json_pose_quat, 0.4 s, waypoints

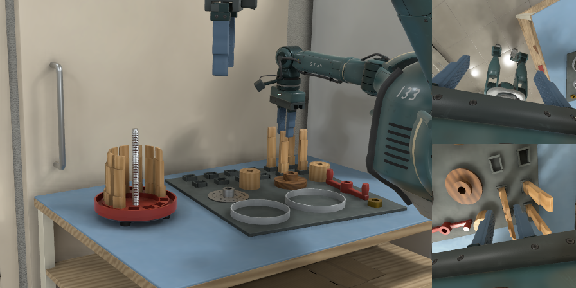R 286 -759 140, 2 -5 -100, 53 -84 5, 33. L 397 125 415, 0 0 -100, 0 -100 0, 110. Base. Camera 326 1071 508, 8 -97 -22, -100 -9 2
{"right": {"position": [0.286, -0.759, 0.140], "rotation": [0.027, 0.960, 0.278, 0.000], "gripper": 0.033}, "left": {"position": [0.397, 0.125, 0.415], "rotation": [0.000, 1.000, 0.000, 0.000], "gripper": 0.110}, "base": [0.000, 0.000, 0.000]}

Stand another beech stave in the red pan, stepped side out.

{"right": {"position": [0.286, -0.760, 0.127], "rotation": [0.028, 0.961, 0.277, 0.001], "gripper": 0.000}}
